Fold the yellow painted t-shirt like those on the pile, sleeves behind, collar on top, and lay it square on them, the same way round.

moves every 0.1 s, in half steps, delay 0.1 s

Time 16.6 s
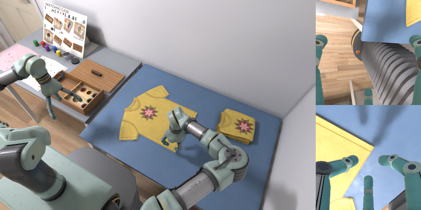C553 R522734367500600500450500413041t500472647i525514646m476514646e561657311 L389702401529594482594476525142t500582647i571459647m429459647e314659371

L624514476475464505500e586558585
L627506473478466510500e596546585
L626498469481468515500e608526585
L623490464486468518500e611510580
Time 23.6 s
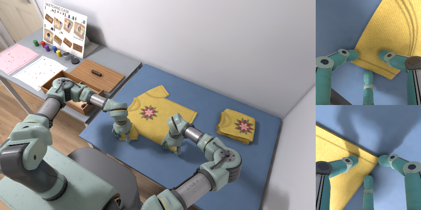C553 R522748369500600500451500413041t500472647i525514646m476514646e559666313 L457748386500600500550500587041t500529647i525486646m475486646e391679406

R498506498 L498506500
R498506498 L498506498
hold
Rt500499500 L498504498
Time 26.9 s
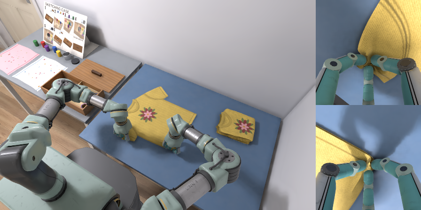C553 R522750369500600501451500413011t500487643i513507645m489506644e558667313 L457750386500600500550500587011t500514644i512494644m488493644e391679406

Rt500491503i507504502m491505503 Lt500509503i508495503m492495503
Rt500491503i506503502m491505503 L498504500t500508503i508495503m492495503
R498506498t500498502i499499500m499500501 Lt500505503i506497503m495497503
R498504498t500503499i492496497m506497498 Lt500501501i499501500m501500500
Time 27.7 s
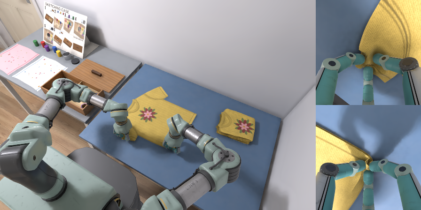C553 R522750369500600500451500413004t500488642i508504641m492504642e558667313 L457750386500600500550500587012t500516644i512493644m488493643e391679406

R499502496t500507498i490495495m510495495 L498500498t500491496i487507492m513507492
R499502496t500505498i492497496m508497496 L498502498t500494498i491504495m511505495
Rt500503500i495498498m505498498 Lt500496499i493503497m508504497
R499504496t500501501i497499500m502499500 L498504498t500497500i495502498m506503498
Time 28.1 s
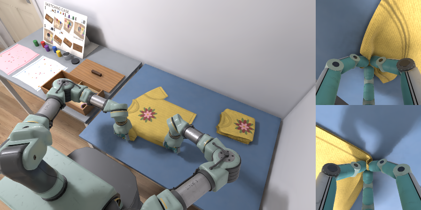C553 R522750369500600501451500413003t500489643i508504642m492504642e558667313 L457750386500600500550500587004t500511642i508496642m491496642e391680406

Rt500499501i500501501m500501501 Lt500499500i497501499m504501499
Rt500498501i501501501m499501501 Lt500501501i499500500m502500500
Rt500499501i499500500m501500500 Lt500498500i496502499m505502498
hold
Rt500504499i493496497m506497497 L498504498t500492496i488506493m512506493
Rt500510495i486491491m514492491 L498504498t500487493i482510487m519510487
R499504496t500517490i478487482m522487483 Lt500483490i478512483m523513483
Rt500518489i477486481m523487481 Lt500482490i477512482m524513482
hold
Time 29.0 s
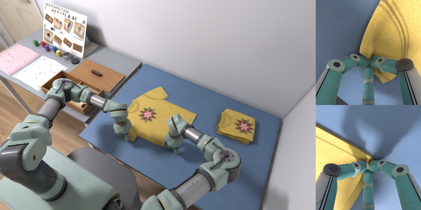C553 R522750369500600501451501413002t500490643i508505643m493504643e558667313 L457750386500600500550500587003t500510643i507496643m491496643e391679406

Ri477486481 Li477513482
Lt500483489
R499504496
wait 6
R497500495 L497496495
R495496493 L497490495
R496490491498500500500 L497480495
R496484491 L499472496m524514481
R494476491 L497468495
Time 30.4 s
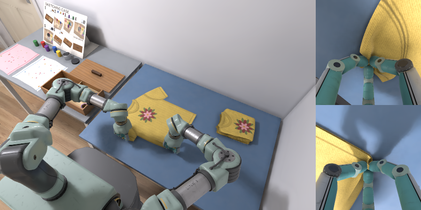C553 R522749369500600500451500413002t500490643i507505643m493504643e559667313 L457749386500600500550500587002t500510643i507496643m491495643e391679406

R494474491 L495466493
R492472488 L495462493
R492474488498502500500 L497458493
R492472486 L497456493
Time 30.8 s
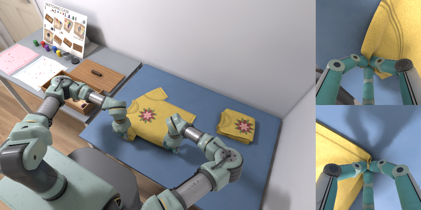C553 R521746367500600500451500413002t500490643i507505643m493504643e559664312 L456743385500600500550500587002t500510643i507496643m491495643e390675407

R490470486 L495456493
R491470484 L494456491
R491470484 L494454489
R491470484 L496454489
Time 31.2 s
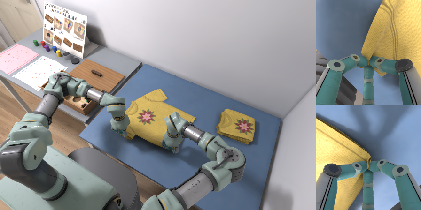C553 R519740365500600499450499413002t500490643i507505643m493504643e560660311 L456735384500600500550500587002t500510643i507496643m491495643e390670408

R489470484 L496454491
R489472482 L494454491
R489472482 L494456491
R491472482 L494456489
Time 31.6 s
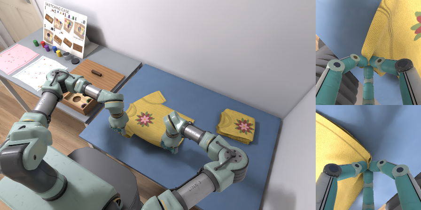C553 R518736362500600499450499413002t500490643i507505643m493504643e561658310 L455728383500600500550500587002t500510643i507496643m491495643e390666408

R491474482 L494458489
R491476484 L494460489
R491476484 L494464491
R490478486 L496466491
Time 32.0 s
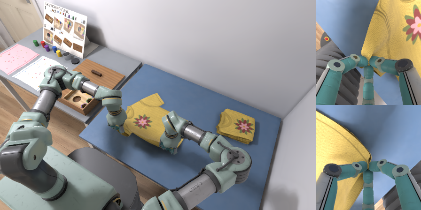C553 R516732359500600499450499413002t500490643i507505643m493504643e562656309 L454720381500600500550500587002t500510643i507496643m491495643e390661409

R490482486 L496470491
R492484486 L496474491
R494486489 L495478493
L497484495
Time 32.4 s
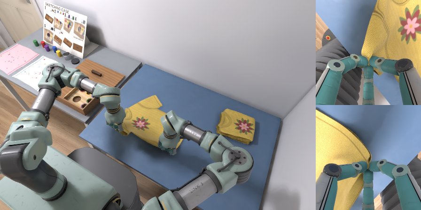C553 R515728357500600499450499413002t500490643i507505643m493504643e562654308 L453715380500600500550500587002t500510643i507496643m491495643e390658409

R499494496
hold
hold
hold
hold
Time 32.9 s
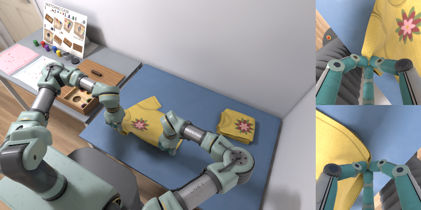C553 R515727357500600499450499413002t500490643i507505643m493504643e562653308 L453714380500600500550500587002t500510643i507496643m491495643e390657409

R497490495 L499490496
R494482491 L497480493
R492472486 L496468491
R491466484 L494464489
R489462482502500500500 L494458489
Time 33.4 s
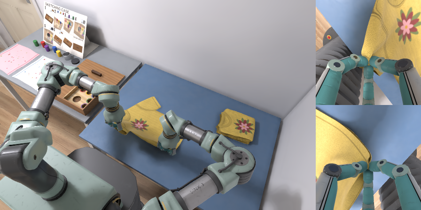C553 R514725356500600499450499413002t500490643i507505643m493504643e562652307 L453711379500600500550500587002t500510643i507496643m491495643e390655409

R490458480 L494456489
R488456479 L494452489
R488452479 L492448488
R488448477 L492444486
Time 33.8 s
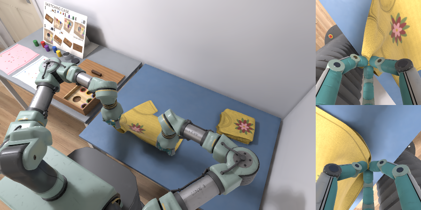C553 R512718352500600500450500413002t500490643i507505643m493504643e563648305 L452704377500600500550500587002t500510643i507496643m491495643e390651408

R488446477 L492442486
R488442477 L494440487
R488440477500498500500 L494436489
R488438479 L494434489
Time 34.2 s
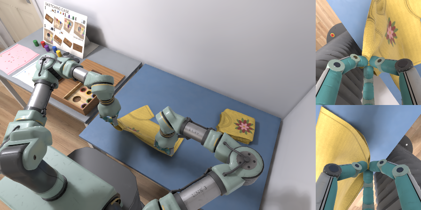C553 R510709349500600500450500413002t500490643i507505643m493504643e563642303 L451694375500600500550500587002t500510643i507496643m491495643e390644408

R488436479 L492432488
R488436479 L492432488
R490434480 L494432489
R489434482 L494432489
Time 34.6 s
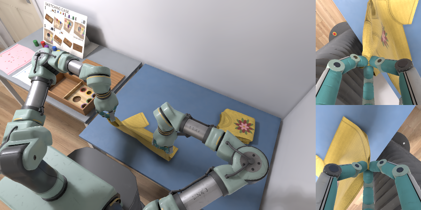C553 R509698345500600500451500413002t500490643i507505643m493504643e563636301 L450682374500600500550500587002t500510643i507496643m491495643e389636406

R489434482 L494432489
R489434482 L496430489
R489434484 L494432489
R491436484 L496432491
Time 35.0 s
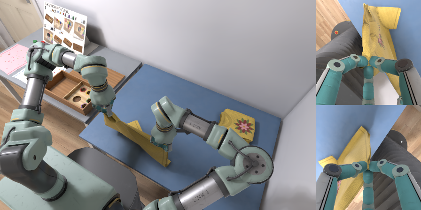C553 R507687342500600500451500413002t500490643i507505643m493504643e562629299 L449670372500600500550500587002t500510643i507496643m491495643e389628404

R491436484 L494434491
R490438486 L495436493
R492440486 L495438493
R492442488e486462485 L495442493
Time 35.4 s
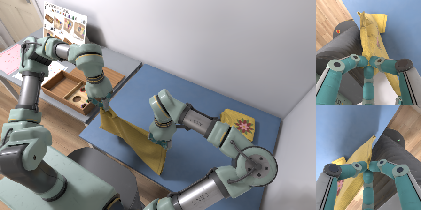C553 R506676340500600500451500413002t500490643i507505643m493504643e560622296 L448659371500600500550500587002t500510643i507496643m491495643e388620400

R494444489 L495444493
R494448491 L497448493
R494450491 L497450493
R496456491 L497456495
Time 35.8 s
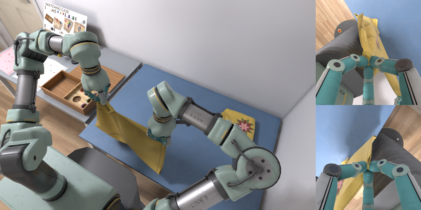C553 R505666338500600500451500413002t500490643i507505643m493504643e558615293 L448649370500600500550500587002t500510643i507496643m491495643e388613397

R495460493 L497460495
R495464493 L499464496
R497468495 L497470495
L499480496
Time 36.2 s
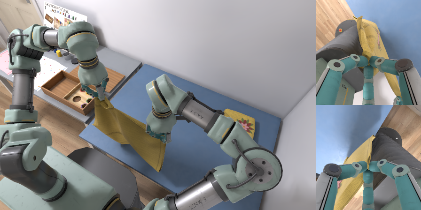C553 R504659337500600500451500413002t500490643i507505643m493504643e556611292 L448642369500600500550500587002t500510643i507496643m491495643e387608393

R498490498
L498496498
hold
hold
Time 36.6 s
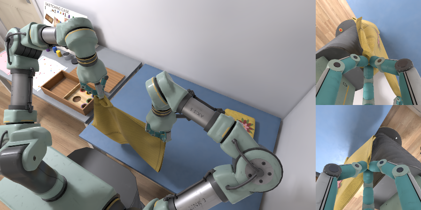C553 R504656337500600500451500413002t500490643i507505643m493504643e555610291 L448639369500600500550500587002t500510643i507496643m491495643e387606392

hold
hold
R496498497
hold
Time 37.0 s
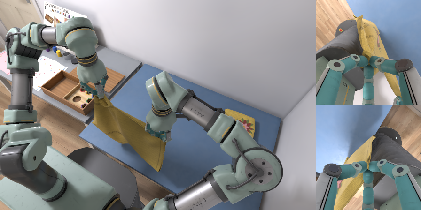C553 R504656337500600500451500413002t500490643i507505643m493504643e555610291 L448639369500600500550500587002t500510643i507496643m491495643e387606392

hold
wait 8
R503502507502500500500 L501500504
R506506513 L506504513502498500500
R510510520 L510508520
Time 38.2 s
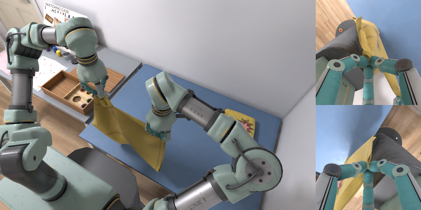C553 R504657338500600500451500413002t500490643i507505643m493504643e555610291 L448640370500600500550500587002t500510643i507496643m491495643e387606392

R512512525502502498500 L512512525502500498500
R513514527 L514514525502500498500
R515514527 L513516527502500498500
R517516530502500498500 L515516529502500498500
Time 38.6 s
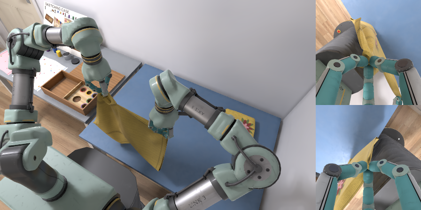C553 R506659342500600501450501413002t500490643i507505643m493504643e555612293 L450642374500600501549499587002t500510643i507496643m491495643e388607393

R517520530 L515520531502500498500
R516524532502500498500 L516522532502500498500
R518526534505500497500 L518526534504500499500
R518528534 L520528534505500497500
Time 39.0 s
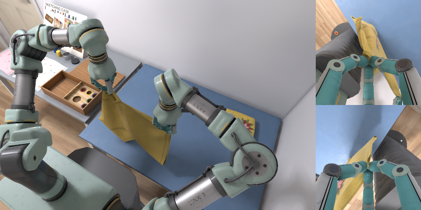C553 R510663348501600502450502413002t500490643i507505643m493504643e556614295 L453646380501600502549498587002t500510643i507496643m491495643e389610395

R520530534505500497500 L520530534
R520532536 L520532536505500497500
R522534537504500499500 L519534538
R521538539504500499500 L521538539504500499500
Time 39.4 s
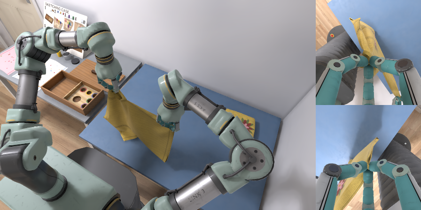C553 R514669355502600504450505413002t500490643i507505643m493504643e556617298 L457652387502600505549495587002t500510643i507496643m491495643e390613397

R521540539505500497500 L523540539504500499500
R521540539505500497500 L523542539505500497500
R523542539 L523542541
R523542539505500497500 L523544541505500497500
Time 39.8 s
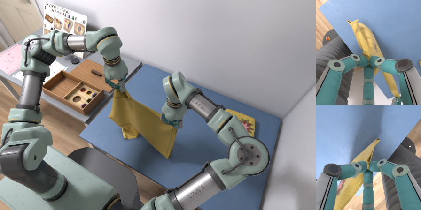C553 R518677362504600507450508414002t500490643i507505643m493504643e557622302 L462660395503600507549492587002t500510643i507496643m491495643e392618399

R521544539 L522544543
R523544539505500497500 L524546543505500497500
R523546541504500499500 L524546543505500497500
R525544541507500497500 L526546546505500497500e522540514
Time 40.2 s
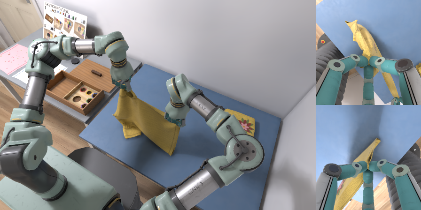C553 R522685370505600509450510414002t500490643i507505643m493504643e557627305 L466668403505599509549490587002t500510643i507496643m491495643e394623401

R525544541 L526544546505500497500e524540513
R525544541505500497500 L524544545505500497500
R524544543505500497500 L524544545505500497500
R522542543507500497500 L524542545505500497500
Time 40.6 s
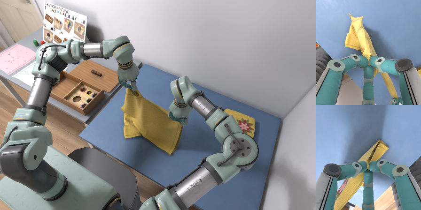C553 R527694378506599511450513414002t500490643i507505643m493504643e557632309 L471677412506599511549487586002t500510643i507496643m491495643e398630404

R522540543507500497500 L526542546507500497500t500482489
R523540541507500497500 L526542544507500497500
R525542541505500497500 L524542543507500497500
R525540539505500497500 L524540545505500497500
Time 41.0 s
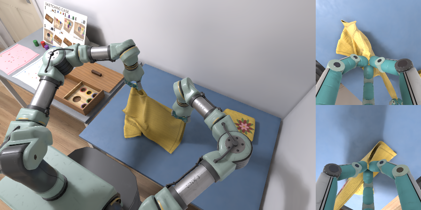C553 R531702386508599515451516415002t500490643i507504643m493504643e556638313 L476685420508599514549484586002t500510643i507496643m491496643e401635405

R523540539505500497500 L524540545505500497500
R521538539505500497500 L524540543505500497500
R521538539507500497500 L523540541505500497500
R521536539 L523538539505500497500
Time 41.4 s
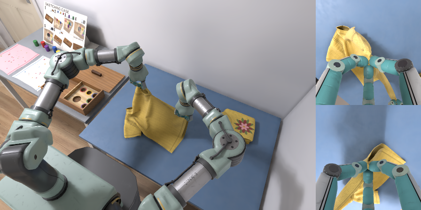C553 R536709394509598517451519415002t500490643i507504643m493504643e555643317 L481693429509598517548481585002t500510643i507496643m491496643e406640405

R520536536505500497500 L521536541505500497500
R520534534505500497500 L521534539507500497500
R518532532505500497500 L519534538
R518532532505500497500 L520532536505500497500
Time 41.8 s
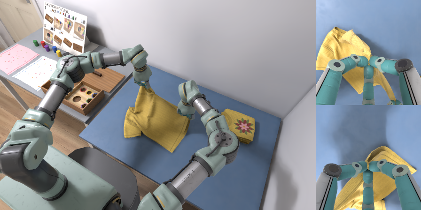C553 R540716401511598519451522415002t500490643i507504643m493504643e552649321 L485700436511598519548478585002t500510643i507496643m491496643e410645405

R516530532505500497500 L518532534505500497500
R517528530505500497500 L518530532
R515526527 L517528530505500497500
R514524525504500499500 L515526527
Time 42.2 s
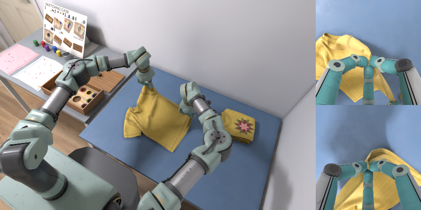C553 R543722407512597521452525416002t500490643i507504643m493504643e550653325 L489706443512597521548476584002t500510643i507496643m491496643e415650404

R512524523504500499500 L514522525504500499500
R512520521 L514520523504500499500
R511518518502500498500 L512518521
R509516516502500498500 L511516518
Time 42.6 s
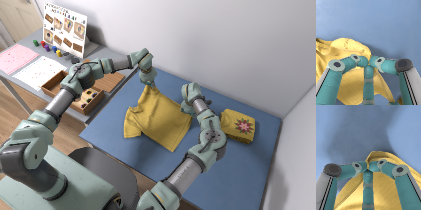C553 R546727412513596523452526417002t500490643i507504643m493504643e547657328 L492710448513596523548473584002t500510643i507496643m491496643e420653403

R508514514 L507514516502500498500
R505508507502500498500 L502510509
hold
hold
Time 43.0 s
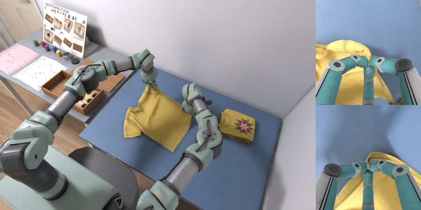C553 R548729414513596524452528417002t500490643i507504643m493504643e545660330 L493713451513596524548473584002t500510643i507496643m491496643e424656402

hold
hold
hold
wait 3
B503500500
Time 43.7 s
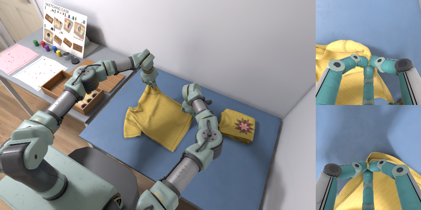C553 R548729414514596524452528417002t500490643i507504643m493504643e545660330 L493713451513596524548472583002t500510643i507496643m491496643e424656402

B512500500
L498496498 B522500501
B528500501
B527500500
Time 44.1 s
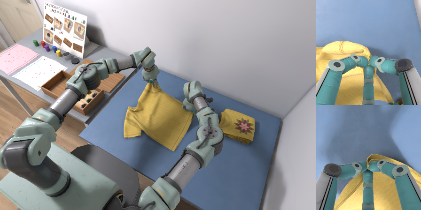C553 R550729419514596525452528417002t500490643i507504643m493504643e547660334 L496712456514596525547472583002t500510643i507496643m491496643e426656405

R500498500 B519500500
L494490491
hold
hold
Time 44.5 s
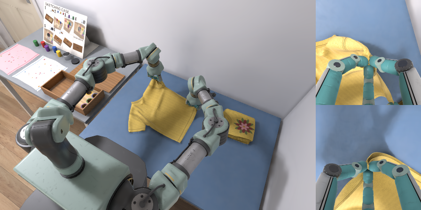C553 R554730427513596524452527417002t500490643i507504643m493504643e552660341 L500714464513596524547473584002t500510643i507496643m491496643e429655413

hold
hold
hold
hold
